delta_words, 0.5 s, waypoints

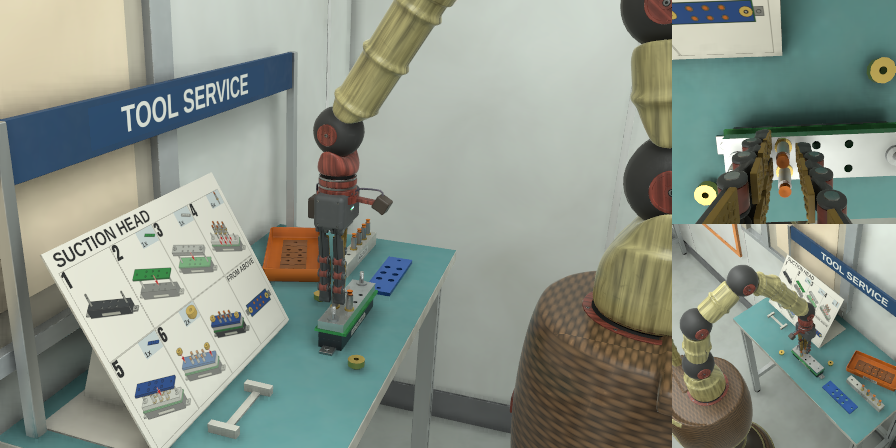R 12 520 1122, 1 100 0, 34 0 94, 21. Base. Camera 605, 1 34 94, 100 -3 0

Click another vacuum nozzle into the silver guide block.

R right 2 up 32 away 11 tipaway 0 close 1 B500500500
